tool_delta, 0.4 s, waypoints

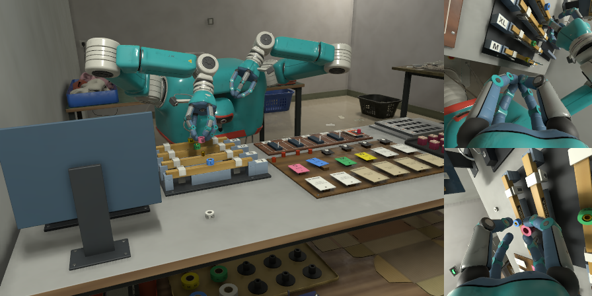R -73 296 975, -7 77 -64, 77 45 45, 28, tips 0 -20 123, 21 0 123, 0 21 123, -21 0 123. L 38 235 1225, -49 71 -51, 17 -50 -85, 1, tips 0 7 123, 7 0 122, 0 -7 123, -7 0 123. Base. Camera 1241, -1 33 94, 100 4 0

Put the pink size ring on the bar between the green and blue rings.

R510512514500500500498t500500500i498500499m500498499r500500500 L500500500500500500499t500496498i496500499m500504498r505500497 B500500500
